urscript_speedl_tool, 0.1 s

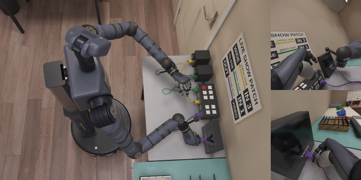R 441 1479 273, 66 75 6, 10 -1 -100, 0, tips 15 36 125, 16 57 125, 7 44 74, -10 40 66, -22 39 60. L 337 1332 519, 33 60 -73, -51 77 40, 13, tips 15 -27 124, 16 -67 126, 7 -44 74, -10 -40 66, -21 -39 60. Base. Camera 2322, 3 93 38, 100 -3 0

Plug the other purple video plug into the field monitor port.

speedl(in_tool([0.000, -0.006, 0.002, 0.00, 0.00, 0.00]), a=5) # right
rq_move(255) # right
set_thumb([0.000, 0.000, 0.000]) # right
set_index([0.004, 0.016, -0.001]) # right
set_middle([0.000, 0.000, 0.000]) # right
set_ring([0.000, 0.000, 0.000]) # right
set_little([0.000, 0.000, 0.000]) # right
speedl(in_tool([0.000, 0.000, 0.000, 0.00, 0.00, 0.00]), a=5) # left
rq_move(221) # left
set_thumb([0.000, 0.000, 0.000]) # left
set_index([0.000, 0.000, 0.000]) # left
set_middle([0.000, 0.000, 0.000]) # left
set_ring([0.000, 0.000, 0.000]) # left
set_little([0.000, 0.000, 0.000]) # left
set_base([-0.002, 0.000, -0.01])
